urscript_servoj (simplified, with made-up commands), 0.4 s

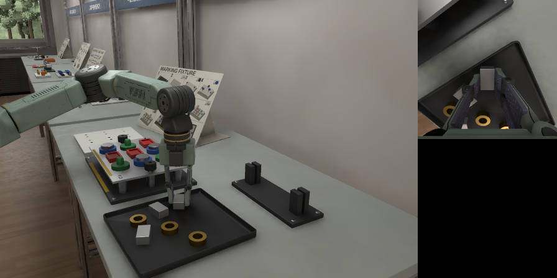R joints -9 107 90 96 73 88 -138, 622 -343 891, 0 0 -100, 77 -64 0, 27. Torso joints 615. Base. Camera 179 -1015 1305, 59 74 -31, 78 -63 0
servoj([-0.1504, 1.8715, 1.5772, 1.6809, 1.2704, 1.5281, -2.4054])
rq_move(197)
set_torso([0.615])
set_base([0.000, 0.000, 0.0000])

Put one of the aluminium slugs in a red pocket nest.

servoj([-0.1508, 1.8936, 1.5554, 1.6674, 1.2461, 1.5506, -2.3984])
rq_move(222)
